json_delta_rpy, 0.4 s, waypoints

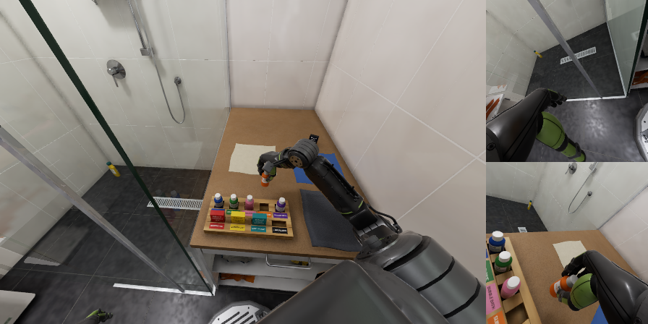R 448 -316 954, 8 4 -100, 100 5 8, 25, tips 16 26 124, 21 65 125, 4 68 126, -12 61 122, -28 63 109. L 281 320 724, -17 0 -98, -98 0 17, 96, tips 15 12 123, 21 -106 124, 4 -106 125, -13 -107 122, -28 -104 102. Base. Head -27 42. Camera 95 -38 1421, 66 -34 -67, -45 -89 0

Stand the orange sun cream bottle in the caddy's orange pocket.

{"right": {"position": {"x": -54.3, "y": 33.0, "z": -14.7}, "rotation": {"roll": 0.2, "pitch": 0.2, "yaw": 0.0}, "grip": 0.11, "thumb": {"thumb_x": 0.7, "thumb_y": 10.9, "thumb_z": -2.8}, "index": {"index_x": -0.5, "index_y": -4.6, "index_z": -1.2}, "middle": {"middle_x": -0.4, "middle_y": -5.2, "middle_z": -1.8}, "ring": {"ring_x": 0.0, "ring_y": -0.5, "ring_z": 0.0}, "little": {"little_x": 0.1, "little_y": 0.0, "little_z": 0.0}}, "left": {"position": {"x": -0.3, "y": 0.1, "z": 0.1}}, "base": {"forward": 0.1, "left": -0.1, "turn_left": 0.0}, "head": {"pan": -0.2, "tilt": -0.1}}
